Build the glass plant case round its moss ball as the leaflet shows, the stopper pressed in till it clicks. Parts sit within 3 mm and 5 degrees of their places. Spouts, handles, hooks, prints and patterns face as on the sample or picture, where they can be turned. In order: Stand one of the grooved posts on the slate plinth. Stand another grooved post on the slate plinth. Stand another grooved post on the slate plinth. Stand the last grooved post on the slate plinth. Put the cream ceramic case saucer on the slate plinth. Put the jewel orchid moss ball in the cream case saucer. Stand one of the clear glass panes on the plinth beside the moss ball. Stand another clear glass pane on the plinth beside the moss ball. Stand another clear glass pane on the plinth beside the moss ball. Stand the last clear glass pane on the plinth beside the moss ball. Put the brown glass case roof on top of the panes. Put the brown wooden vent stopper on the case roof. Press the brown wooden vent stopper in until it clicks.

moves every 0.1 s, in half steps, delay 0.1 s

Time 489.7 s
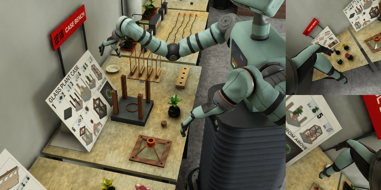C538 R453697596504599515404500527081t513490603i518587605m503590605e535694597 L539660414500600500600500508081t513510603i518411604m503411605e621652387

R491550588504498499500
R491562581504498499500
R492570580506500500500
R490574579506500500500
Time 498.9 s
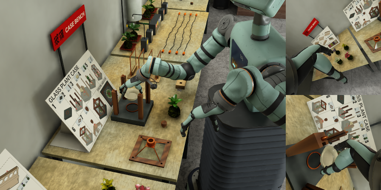C538 R482727541498597526400500494076t514497604i518585606m503586606e551716581 L539660414500600500600500508081t513510603i518411604m503411605e620651387

R501548504
R501526503
R501510503e507506498
Re505506493
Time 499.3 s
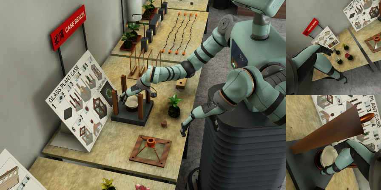C538 R482735541498597525400500494076t514497604i518585606m503586606e552717584 L539660414500600500600500508081t513510603i518411604m503411605e621651387

hold
R501498503
hold
hold
hold
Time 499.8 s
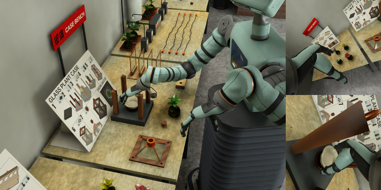C538 R482735541498597525400500494076t514497604i518585606m503586606e553717584 L539660414500600500600500508081t513510603i518411604m503411605e621651387

hold
R501496503
R501496504
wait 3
R502500501t499512501
